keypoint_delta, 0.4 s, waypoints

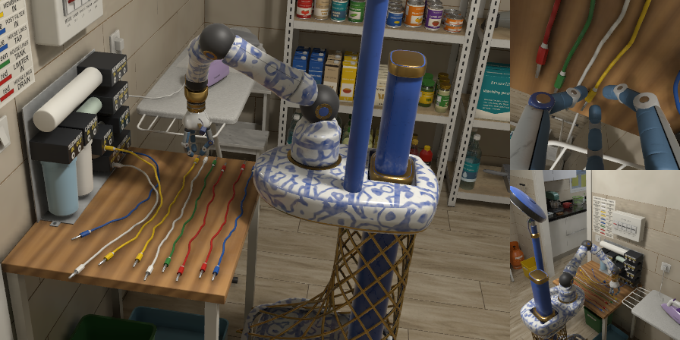R -150 1015 1967, 0 100 0, -98 0 20, 24, tips 0 -20 146, 17 10 147, -17 10 147. Base. Camera 1075, 2 48 88, 100 -4 0

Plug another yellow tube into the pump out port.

R489539503504500500495500501t500500500i500500500m500500500
